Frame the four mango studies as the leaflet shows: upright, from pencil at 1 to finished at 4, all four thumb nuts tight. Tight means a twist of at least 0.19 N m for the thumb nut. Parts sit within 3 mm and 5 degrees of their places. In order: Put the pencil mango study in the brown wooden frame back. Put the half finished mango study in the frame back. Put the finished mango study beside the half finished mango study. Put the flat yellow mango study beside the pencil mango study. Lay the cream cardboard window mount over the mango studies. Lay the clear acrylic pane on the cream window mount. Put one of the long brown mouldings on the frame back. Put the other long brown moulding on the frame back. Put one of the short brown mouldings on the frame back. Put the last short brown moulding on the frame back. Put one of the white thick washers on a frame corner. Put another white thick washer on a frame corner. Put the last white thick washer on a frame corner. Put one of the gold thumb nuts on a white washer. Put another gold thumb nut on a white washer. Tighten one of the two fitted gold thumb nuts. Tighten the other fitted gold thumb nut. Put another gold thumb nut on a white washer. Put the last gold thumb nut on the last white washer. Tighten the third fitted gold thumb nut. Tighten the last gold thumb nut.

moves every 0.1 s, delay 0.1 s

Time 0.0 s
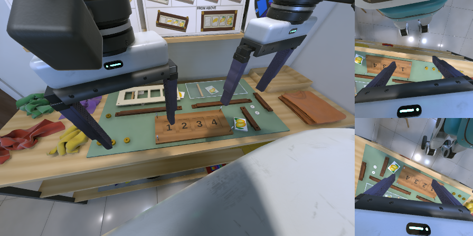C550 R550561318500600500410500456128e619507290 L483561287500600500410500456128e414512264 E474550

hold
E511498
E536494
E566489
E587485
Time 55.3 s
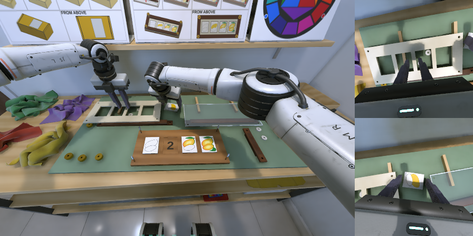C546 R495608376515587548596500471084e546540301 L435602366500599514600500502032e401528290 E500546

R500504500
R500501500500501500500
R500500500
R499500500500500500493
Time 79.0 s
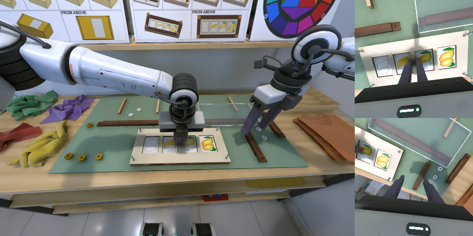C546 R571589318500600500595500531067e626531269 L505608316498599513600502502020e434521300 E500546

hold
R504501505500496499493e499497501 L501499502499502500500
R512504513500488497500e498498503 L501496505499506501500
R523510526501476495500e496501506 L500494514498515503493
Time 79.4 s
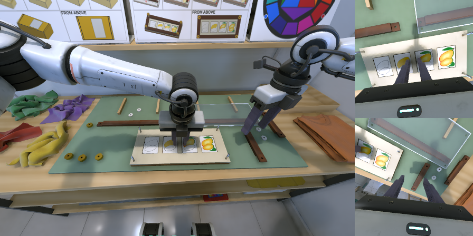C546 R572589320501600500593499536067e626530269 L505608317499599512600502500028e434521300 E500546

R536516541502464491500e495504508 L500492526497528506500
R543518551504456490493e495506508 L500493536497539509493
R544518553506454490493e498507504 L501493542498546511500
R541517551508457491493e501508500 L501495545499548512500
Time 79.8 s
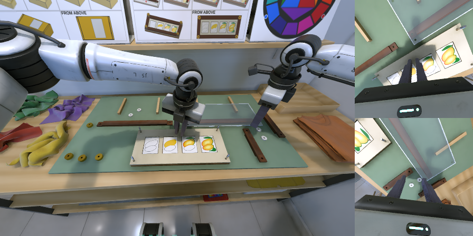C546 R588596337512599507560487579053e624532272 L505605329493599510589511455014e438523301 E500546

R536515546509461493493e504508496 L501497546501548511500
R530512539508468495493 L501499544503545510500
R523508530507475496493 L501500539505540509500
R516506521505482497493 L502500533505534507500
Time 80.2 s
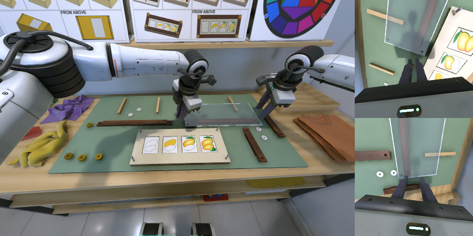C546 R602602356512596524510475596039e625535271 L505603348487597518538522410014e447526302 E500546

R510503513504489499493 L502500526505526505500
R504502507502494500493 L502500518504518503500
R501501503501498500493 L501500512503512502500
R500500501501500500493 L500500507501507501500
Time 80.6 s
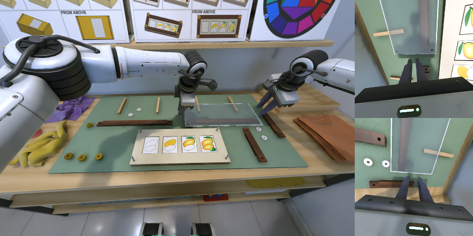C546 R606603361510595530495471596025e626537271 L506603358488595528503529404014e450527302 E500546

R500500500500500500493
R500500500500500500493
R499500500500500500494
hold
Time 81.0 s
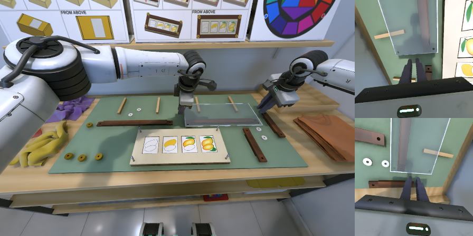C546 R606603361510595530494470595012e626537270 L506603359489595529499529404014e450527302 E500546

hold
R500506501499500500500 L501503500
R500512501498500500500 L502507500499500500500
R500515501498500500500 L503511500498500500500
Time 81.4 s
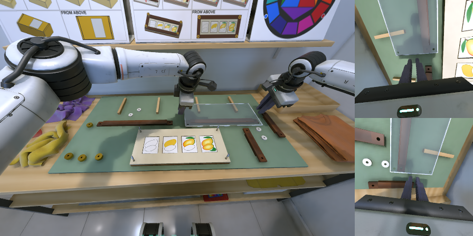C546 R606605361510595529494471596012e625537271 L506604359489595529499529404014e450527302 E500546

R501513500 L502512500
R501507499 L501510500
R500502500 L500507500
R497500500 L502504500
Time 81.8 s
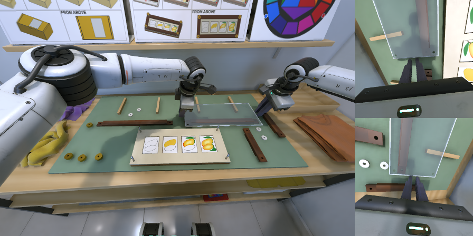C546 R606609361510596528494473596012e625539272 L507609359489595528499528404014e451530302 E500546

R495500500 L504501500
R495500500 L505500500
R496500500 L504500500
hold
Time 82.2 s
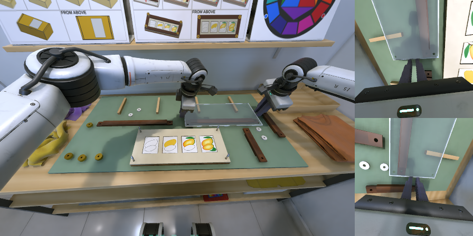C546 R605609361510596528495473596012e624539272 L508609359488595528499528404013e453531302 E500546

hold
R496497500 L504497499
R495494500 L504494499
R494488500 L503488498
R492484498 L501484497
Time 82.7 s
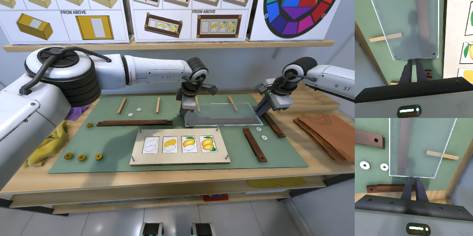C546 R605609361511595528495473596012e624538272 L508609359487595527499528404013e453531302 E500546

R488481494 L496481493
R483480489 L492480488
R478481485 L486482484
R474485482 L482485481e471482497
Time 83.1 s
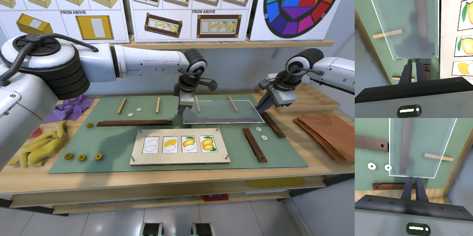C546 R601602358511595528495473596012e625536271 L505601356487595528499528404013e448526302 E500546

R469490478 L478490477e467483495
R466495475 L475495474
R465498474 L474498473
R465498474e500494499 L474498473
